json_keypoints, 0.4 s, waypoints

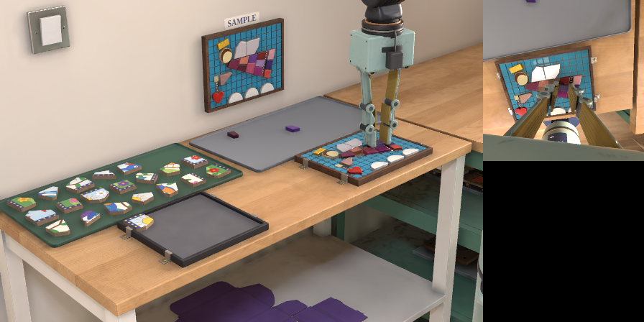R 521 -93 47, 0 0 -100, -27 -96 0, 27. Camera -598 1236 723, 71 -58 -39, -64 -76 -2
{"arm": {"points": [521.9, -92.7, 167.2, 527.7, -70.3, 47.1, 514.9, -115.7, 47.3]}}

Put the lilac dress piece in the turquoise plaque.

{"arm": {"points": [521.3, -92.9, 163.9, 526.8, -72.3, 43.9, 515.0, -114.2, 44.0]}}
